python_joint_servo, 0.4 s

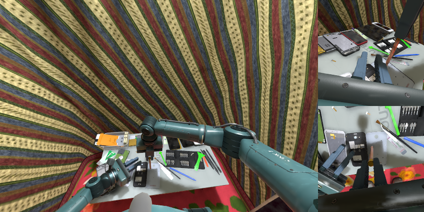R joints 60 12 -84 78 66 -83 65, 444 -3 388, -6 4 -100, 1 -100 -4, 12. L joints 10 27 -43 76 140 -25 61, 462 61 333, 55 -80 -21, -82 -57 1, 17. Torso joints 13. Base. Camera 115 -10 954, 79 -9 -61, -12 -99 0
right.servo_j([1.054, 0.214, -1.463, 1.362, 1.147, -1.447, 1.131])
right.gripper.move(0.012)
left.servo_j([0.169, 0.476, -0.752, 1.322, 2.449, -0.445, 1.073])
left.gripper.move(0.017)
torso.move(0.013)
base.move(0.000, 0.000, 0.000)

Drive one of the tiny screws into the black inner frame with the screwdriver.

right.servo_j([1.051, 0.304, -1.450, 1.421, 1.135, -1.435, 1.110])
right.gripper.move(0.000)
left.servo_j([0.163, 0.473, -0.747, 1.326, 2.449, -0.436, 1.069])
